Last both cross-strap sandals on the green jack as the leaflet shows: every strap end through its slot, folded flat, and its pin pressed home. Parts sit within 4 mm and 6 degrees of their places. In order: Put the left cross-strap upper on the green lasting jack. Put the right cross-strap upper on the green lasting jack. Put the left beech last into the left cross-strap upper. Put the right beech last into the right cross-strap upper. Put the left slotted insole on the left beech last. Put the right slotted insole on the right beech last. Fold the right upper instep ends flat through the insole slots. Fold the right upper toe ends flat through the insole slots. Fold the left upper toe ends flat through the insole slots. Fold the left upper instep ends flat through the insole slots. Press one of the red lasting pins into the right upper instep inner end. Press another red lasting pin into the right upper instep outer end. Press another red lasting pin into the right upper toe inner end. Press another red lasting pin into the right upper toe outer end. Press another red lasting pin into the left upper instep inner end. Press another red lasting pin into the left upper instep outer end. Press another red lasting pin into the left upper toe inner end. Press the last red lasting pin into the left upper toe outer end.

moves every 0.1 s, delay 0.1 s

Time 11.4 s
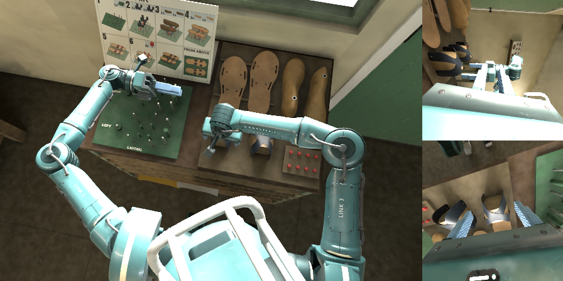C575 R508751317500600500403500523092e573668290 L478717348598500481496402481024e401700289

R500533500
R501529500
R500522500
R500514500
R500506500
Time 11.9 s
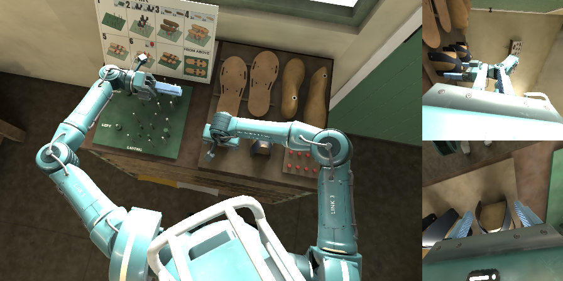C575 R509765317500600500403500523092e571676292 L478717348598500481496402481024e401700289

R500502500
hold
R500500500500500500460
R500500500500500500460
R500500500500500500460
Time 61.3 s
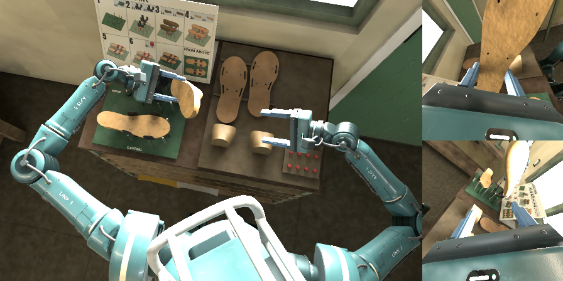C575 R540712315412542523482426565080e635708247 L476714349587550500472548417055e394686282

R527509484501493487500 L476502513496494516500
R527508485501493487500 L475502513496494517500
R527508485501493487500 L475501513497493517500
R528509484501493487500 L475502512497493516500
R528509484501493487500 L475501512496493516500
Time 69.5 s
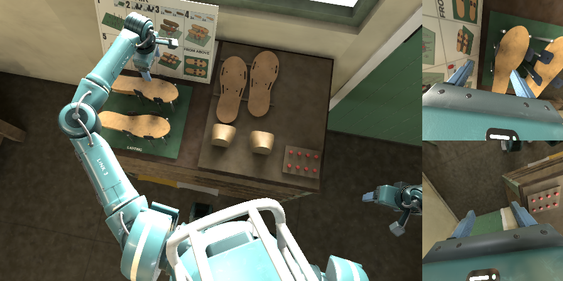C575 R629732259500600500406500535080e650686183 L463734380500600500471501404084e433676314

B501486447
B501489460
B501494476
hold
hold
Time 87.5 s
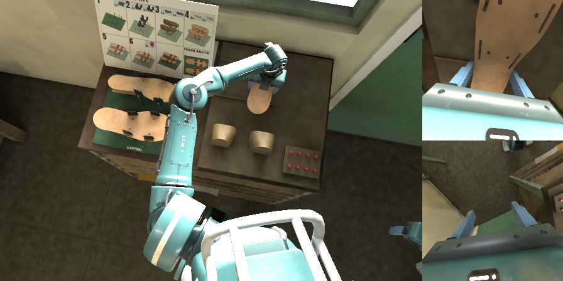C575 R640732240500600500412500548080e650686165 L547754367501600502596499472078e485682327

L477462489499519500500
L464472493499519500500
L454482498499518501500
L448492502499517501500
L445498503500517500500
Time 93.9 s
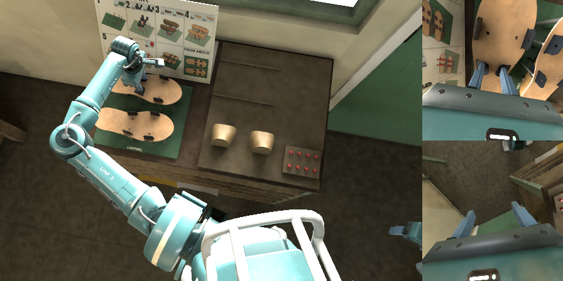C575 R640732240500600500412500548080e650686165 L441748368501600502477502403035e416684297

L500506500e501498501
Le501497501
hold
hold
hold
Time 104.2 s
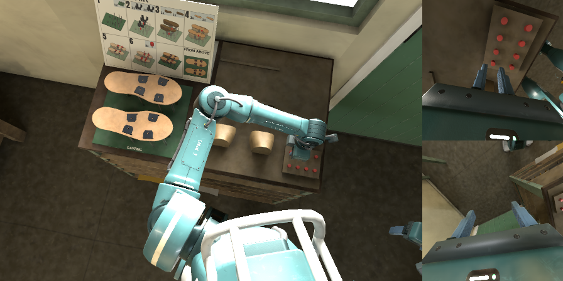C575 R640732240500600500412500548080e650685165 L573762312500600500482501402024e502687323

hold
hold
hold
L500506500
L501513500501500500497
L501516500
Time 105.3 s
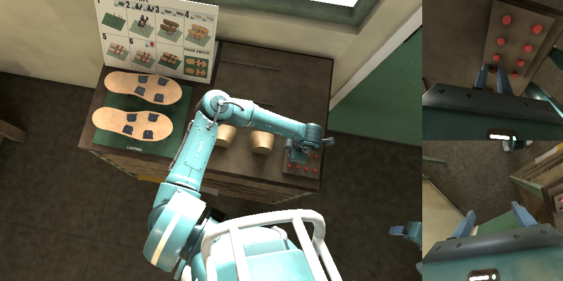C575 R640732240500600500412500548080e650685165 L574770312500600501482501402021e503692322

hold
L500499500500500500479
hold
hold
hold
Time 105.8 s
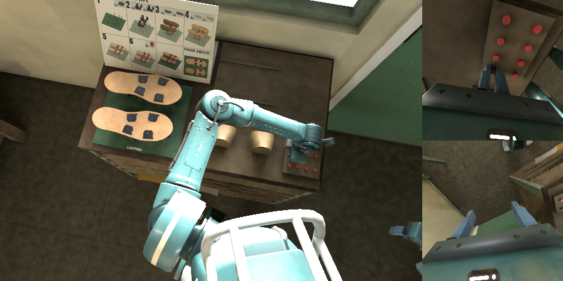C575 R640732240500600500412500548080e650685165 L574770312500600501482501402010e503692322

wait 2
L500488500e500491501
L499475500e495483503
L496463502e492478504
L491457504
L484454506
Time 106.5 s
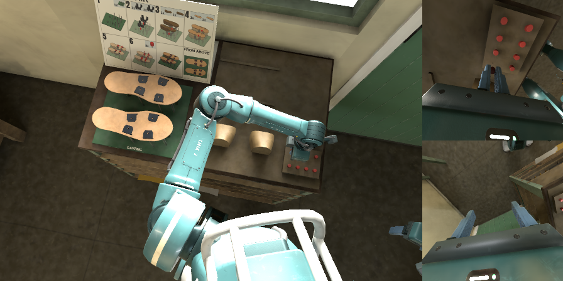C575 R640732240500600500412500548080e650684165 L573757312501600501481502402010e499682324

L476457509
L465468514
L456481517
L450491519
L449497520
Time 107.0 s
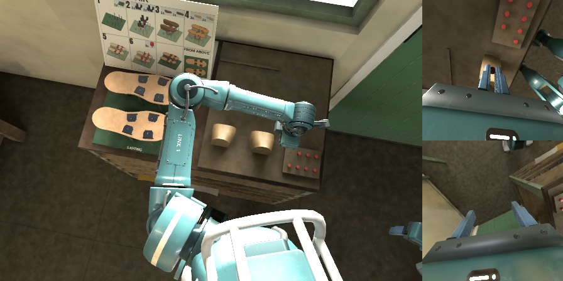C575 R640732240500600500412500548080e650684165 L555740319501600501481502402010e477675326

L449500520
L450500519e449498491
L449500519
L449500519
L449500520
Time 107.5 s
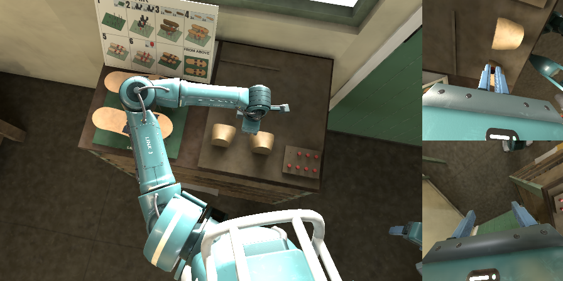C575 R640732240500600500412500548080e650685165 L527739330501600502481502402010e449676321

L450500520
L449500519499500500500
L450500519
L450500519
L450500520
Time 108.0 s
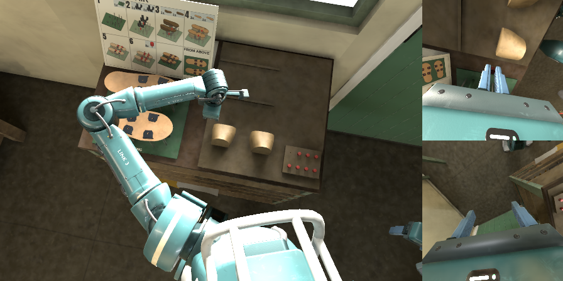C575 R640732240500600500412500548080e650685165 L498739341501600501481501402010e427680308

L450500520
L449499520
L449499520
L450500520
L449500520
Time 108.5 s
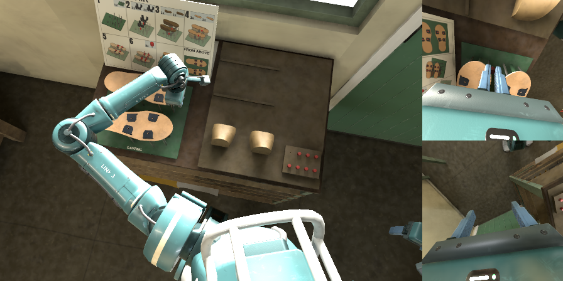C575 R640732240500600500412500548080e650685165 L470739352501600501481501402010e416683297

L450500520
L449500520
L452501519
L464507514
L479512509
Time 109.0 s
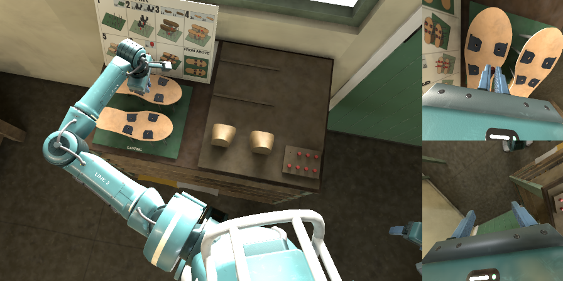C575 R640732240500600500412500548080e650685165 L443740362501600501482501402010e413684292

L491509504
hold
L500500500
hold
hold
L501503500
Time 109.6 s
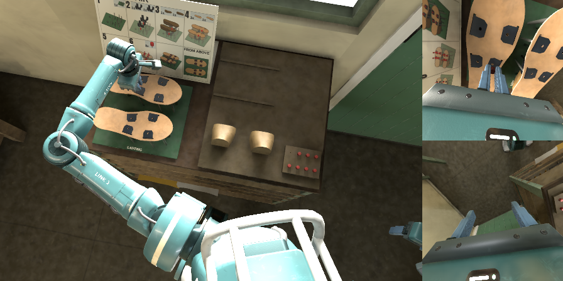C575 R640732240500600500412500548080e650685165 L439743364501600502481502402010e413684292

L501506500
L501508500
L500507500
L500504500
hold
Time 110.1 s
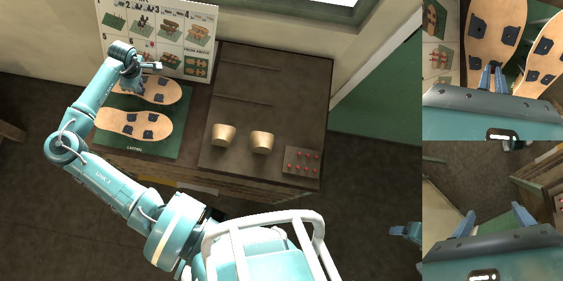C575 R640732240500600500412500548080e650685165 L440746364501600502481502402010e413684293

hold
L500506500
L500510500
L500513500
L500514500
hold
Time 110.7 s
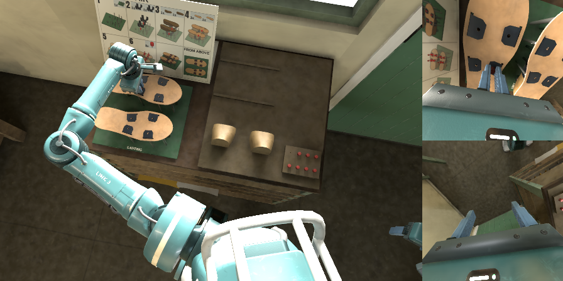C575 R640732239500600500412500548080e650685165 L440748364500600502482502402010e414684293

L500509501
hold
hold
L500504501
L500501501499500500510
L500500501500500500508
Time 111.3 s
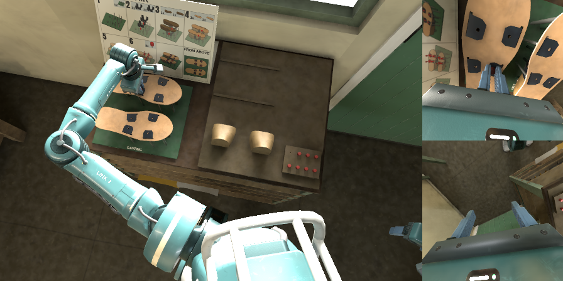C575 R640732240500600500412500548080e650685165 L440749364500600501482501402015e414684293

L500499500
hold
L500498500500500499504
L501488500
L505478498500500500500
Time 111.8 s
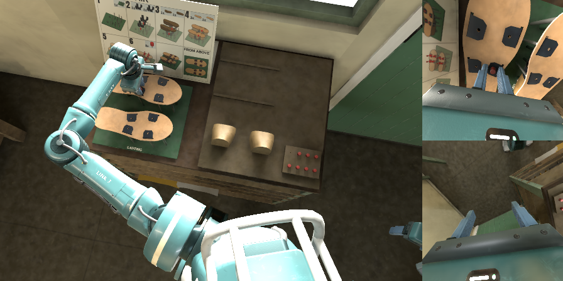C575 R640732240500600500412500548080e650685165 L440746364501600501482501402022e413684293

L521480490500500501500
L537489481
L546496478
L548500476
L548501476
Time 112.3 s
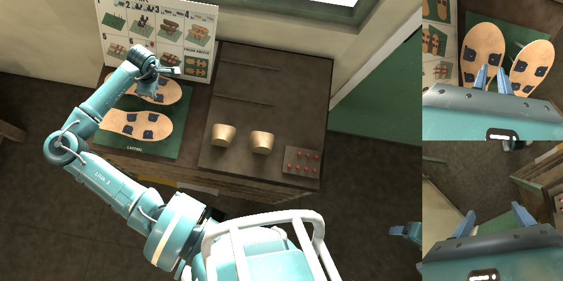C575 R640732240500600500412500548080e650685165 L459740354500600501482501402022e414684294

L547500476
L548500476
Re500501500 L548501477500500500500e515496518
L548501477
L548500477
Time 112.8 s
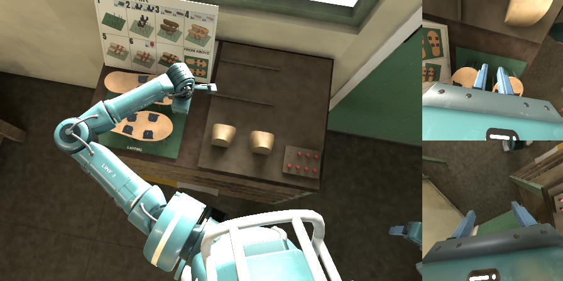C575 R640732240500600500412500548080e650686165 L486741342500600501482501402022e421682302

L548501476
L548500477
L548500477e534494525
L548501476e536494524
Re500499500 L548500476
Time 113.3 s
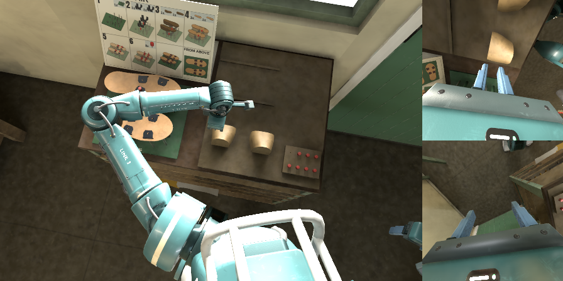C575 R640732240500600500412500548080e650686165 L512741328500600501482501402022e438680316

L548500477
L549500477501500499500
L548501477
L548501477
L547501477
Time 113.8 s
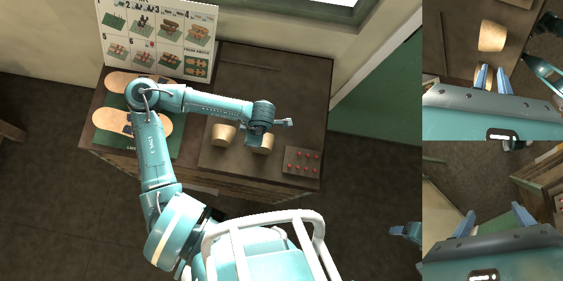C575 R640732240500600500412500548080e650685165 L539741315500600501482501402022e465679326

L548503477
L547507477
L543517479
L539527481
L531536485
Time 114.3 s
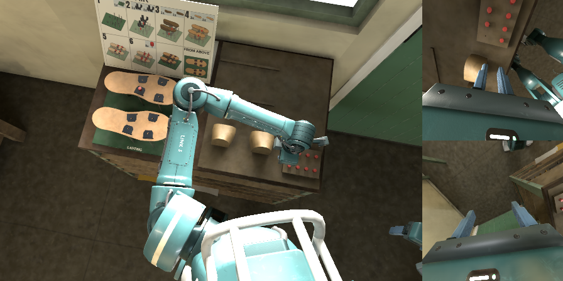C575 R640732240500600500412500548080e650685165 L564748303500600501482501402022e493684325

L522539489
L515536493
L509528496
L504516498
L501505499
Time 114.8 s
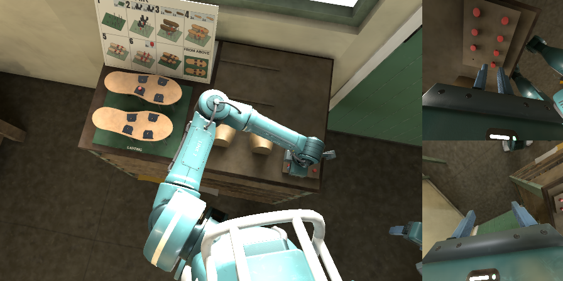C575 R640732240500600500412500548080e650685165 L571765300500600501482501402022e502693322

hold
L500500500
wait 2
L500507500
L500514500
L499513500
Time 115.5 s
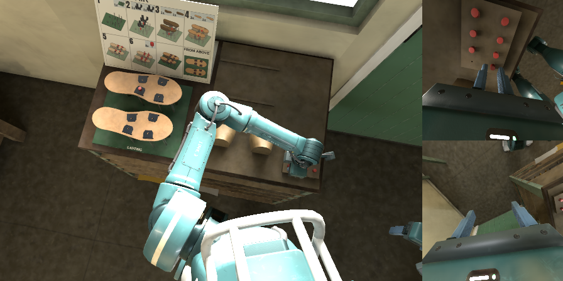C575 R640732240500600500412500548080e650685165 L572768299501600501482501402022e502695322

L500507501
L500503500
hold
hold
L500500500500500500478
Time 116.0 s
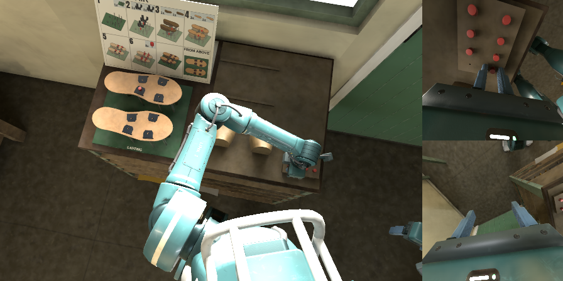C575 R640732240500600500412500548080e650685165 L571770299501600501482501402022e502696322

hold
hold
hold
hold
hold
L500487501
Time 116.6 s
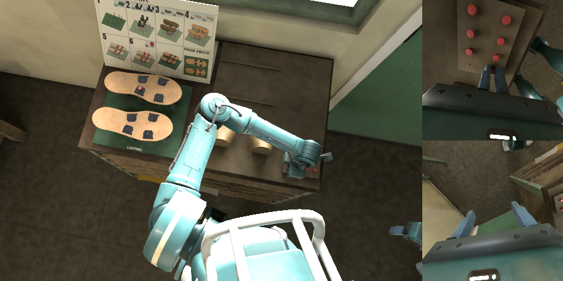C575 R640732240500600500412500548080e650685165 L571770300501600501482501402010e502696322

L499474501
L494463504e490476506
L487457507
L480454512
L473458515
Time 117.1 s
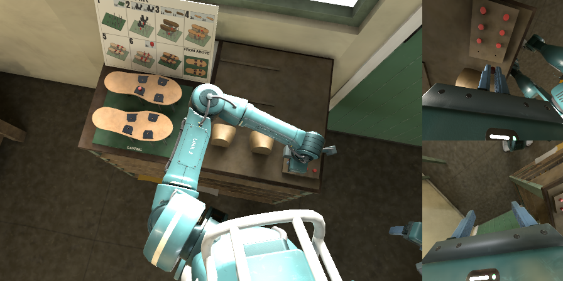C575 R640732240500600500412500548080e650685165 L568752302501600501482501402010e498687324

L464468520
L457481524
L453491527
L452497528
L452500526
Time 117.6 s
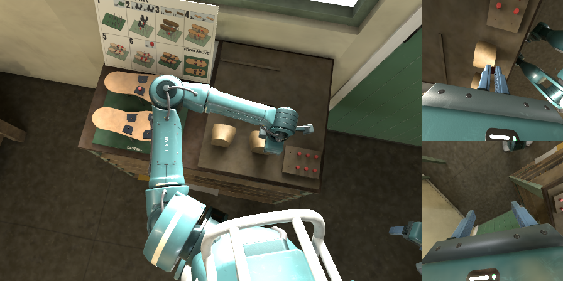C575 R640732240500600500412500548080e650685165 L543740316501600501482502402010e468680326

L452500526
L451500527
L452500527e454499483
L452500527499500501500e457500481
L452499527e460501479
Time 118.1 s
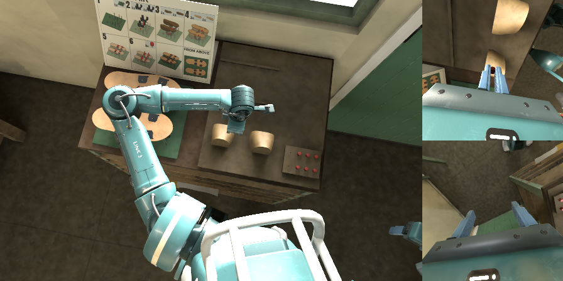C575 R640732240500600500412500548080e650685165 L519740329501600501481502402010e446680320

L452500528e465503479
L452500528e468502478
L451500528
L452500527
L452500527
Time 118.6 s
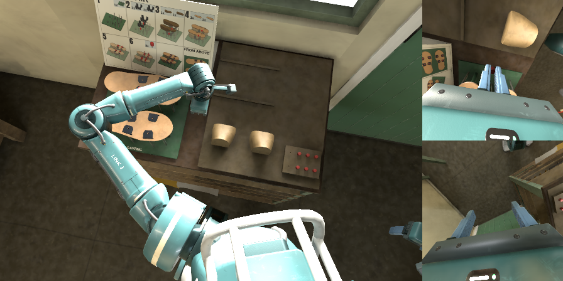C575 R640732240500600500412500548080e650685165 L489739346501600501481501402010e425682306

L452500528
L452499527
L452499527500500500500
L452500527
L451500528
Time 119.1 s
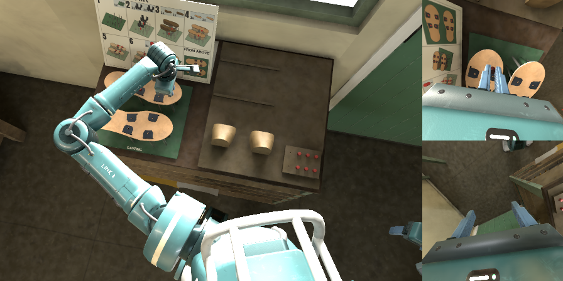C575 R640732240500600500412500548080e650685165 L462739361501600501481501402010e418683299

L452500528
L455500527
L466506520
L479512512
L490509506
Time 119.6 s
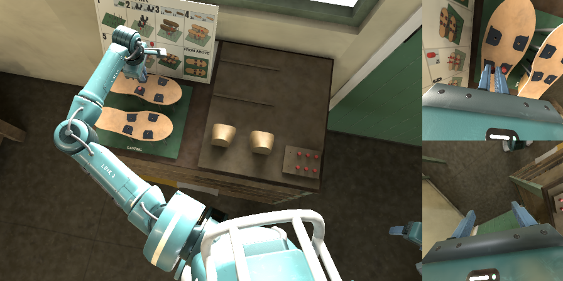C575 R640732240500600500412500548080e650685165 L442742372501600501482501402010e419684300

hold
hold
hold
hold
L501504500
L501507499
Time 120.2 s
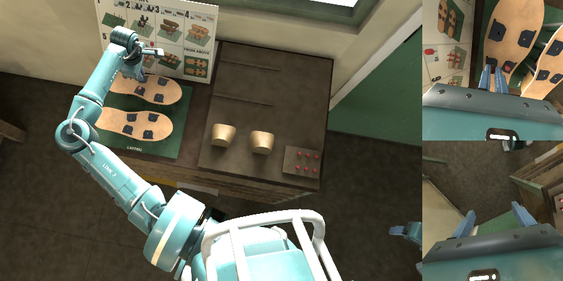C575 R640732240500600500412500548080e650685165 L441742373500600501481501402010e419684300

L501508499
L500507500
L500505501
hold
hold
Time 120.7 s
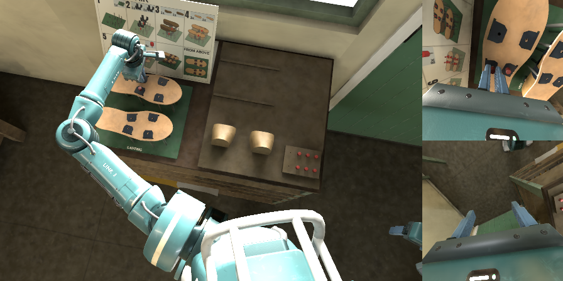C575 R640732240500600500412500548080e650685165 L441746373500600501481501402010e419684300

hold
L500505499
L500510499
L500513500
L500513500
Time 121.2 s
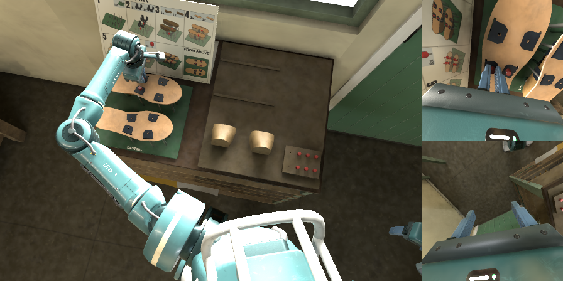C575 R640732240500600500412500548080e650685165 L441747373500600502482502402010e419684300

L500512499
hold
hold
L500504499
L500501499499500500510
L500500499499500500508
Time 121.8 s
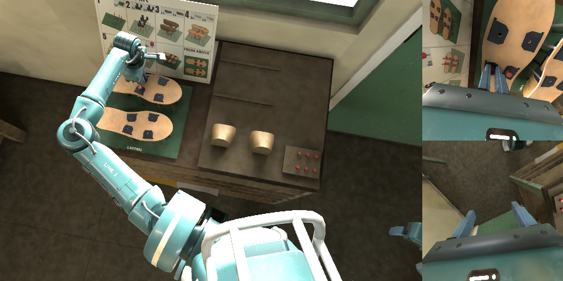C575 R640732240500600500412500548080e650685165 L441748373500600502482502402012e420685301

hold
hold
L500498500500500500505
L501488500
L506477498500500500504
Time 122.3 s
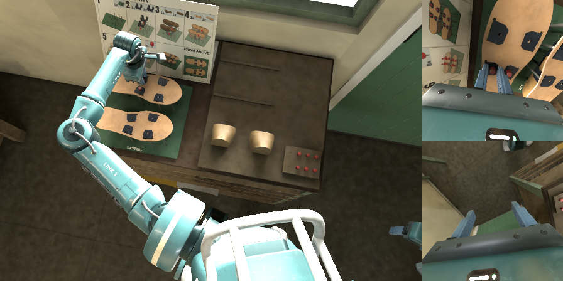C575 R640732240500600500412500548080e650685165 L442746373500600501482501402023e419684301

L523480490
Re500501500 L540489482e499495499
L548496478
L550499477
L551501477
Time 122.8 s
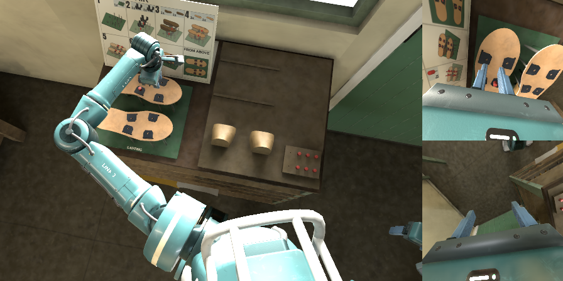C575 R640732240500600500412500548080e650686165 L462740364500600501481501402024e420683301

L550501478
L550501477
Re500501500 L551501477e516496515
L550500478e519495517
L551500478e523496519
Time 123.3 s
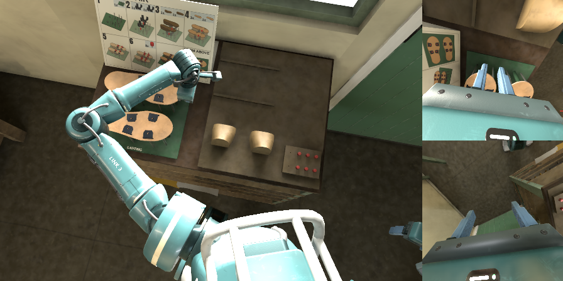C575 R640732240500600500412500548080e650686165 L490741351500600501482501402024e428682309

L550501477
L549501477500500500500
L550500477
L551500478
L551501477
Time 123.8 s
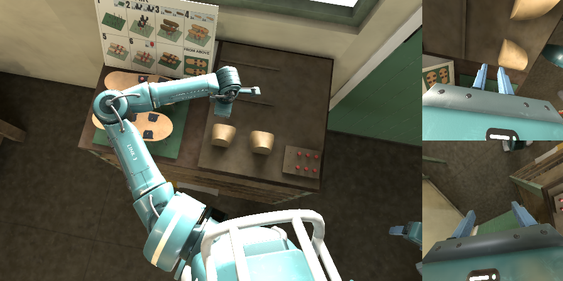C575 R640732240500600500412500548080e650686165 L515741340500600501482501402024e441681317

L550501477e543497516
L550500478501500499500e544496513
Re500499499 L550500479e546497509
L550500478
L551500477
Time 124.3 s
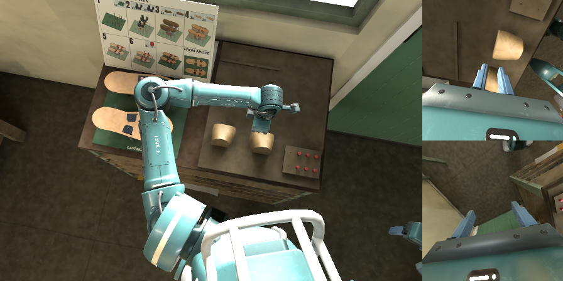C575 R640731240500600500412500548080e650685165 L545741326500600501482501402024e470680326

L550504478
L549509478
L546518480
L541527482
L533534485
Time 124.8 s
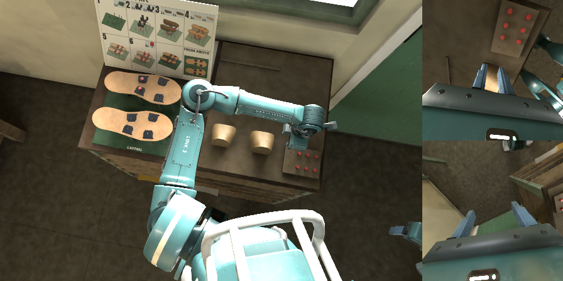C575 R640732240500600500412500548080e650686165 L571749315500600501482501402024e497685324

L526538488
L519535491
L514528494
L507516497
hold
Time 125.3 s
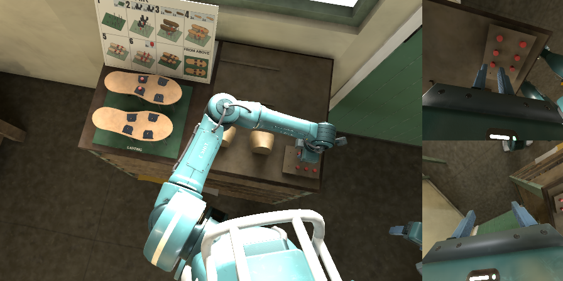C575 R640732240500600500412500548080e650686165 L581764310500600501482501402024e508694320

hold
L500500501
hold
L500500500
hold
hold
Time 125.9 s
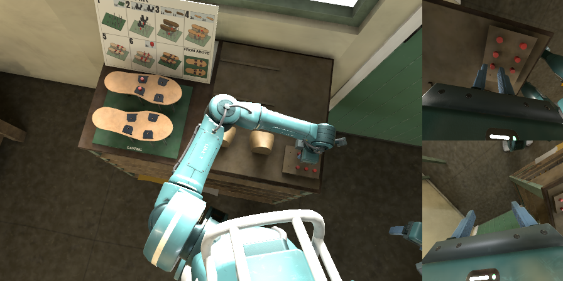C575 R640732240500600500412500548080e650686165 L581765310501600501482501402024e508694320

L500507500500500500497
L499514500
L499513500
L500507500
L500503500
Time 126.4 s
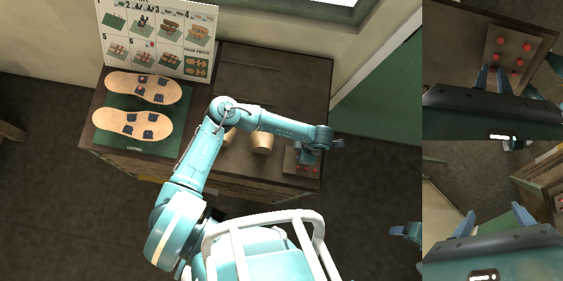C575 R640732240500600500412500548080e650686165 L581769310501600501482501402021e508696319

hold
hold
L500500500500500500479
hold
hold
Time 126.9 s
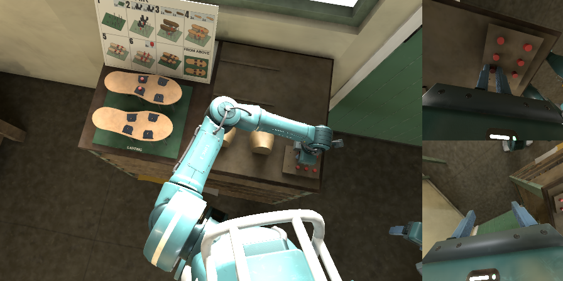C575 R640732240500600500412500548080e650686165 L581770310501600501482501402012e508696319

hold
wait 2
L500488500
L498475501
L491465504
L483461506e483476509
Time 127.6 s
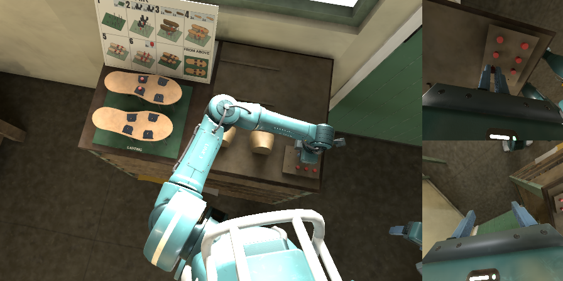C575 R640732240500600500412500548080e650686165 L580762311501600501482501402010e506691321

L476459509e476474510
L471459512
L463467514
L456477517
L452487518
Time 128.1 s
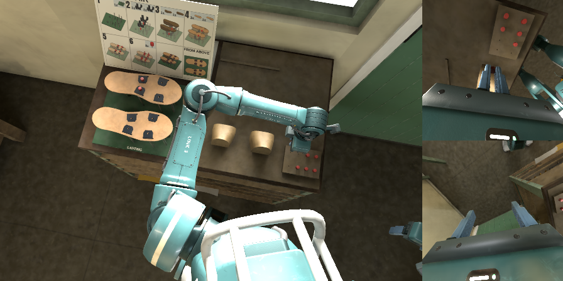C575 R640732240500600500412500548080e650685165 L564742317501600502481502402010e486680326

L451494518
L450498519
L450500519
L450500519
L450500519
